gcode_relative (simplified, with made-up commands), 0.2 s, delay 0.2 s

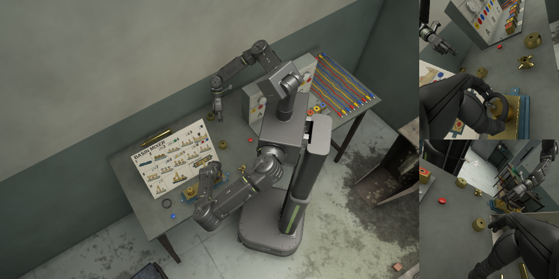R 404 -275 141, 0 0 -100, -27 96 0, 81, tips 12 -7 104, 20 86 105, 5 86 105, -9 34 55, -18 33 50. L 340 71 92, 0 0 -100, -1 100 0, 49, tips 12 -6 104, 20 -67 105, 5 -68 105, -9 -35 47, -18 -35 43. Base. Camera 57 791 1692, 20 -49 -85, -96 -26 -8

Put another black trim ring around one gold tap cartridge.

T1 G91 G1 X0.0 Y0.0 Z0.0 A0.0 B0.0 C0.0 S80.3
T2 G91 G1 X-0.4 Y-0.4 Z-4.5 A-0.3 B0.0 C0.0 S33.9
